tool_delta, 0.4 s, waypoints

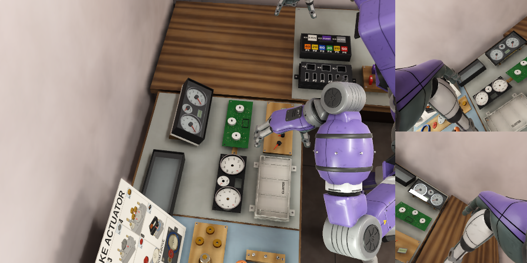R 240 851 1075, 0 100 0, -98 0 21, 67, tips 15 -10 124, 15 98 126, 6 44 75, -10 41 66. L 160 893 638, -1 100 0, 97 1 -23, 96, tips 15 12 123, 21 -106 124, 4 -106 125, -13 -107 122. Camera 1996, -5 80 60, 100 6 0

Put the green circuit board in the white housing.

R534536568500500514476t500514501i501479482m500500500r500499501 L460485556511495547500
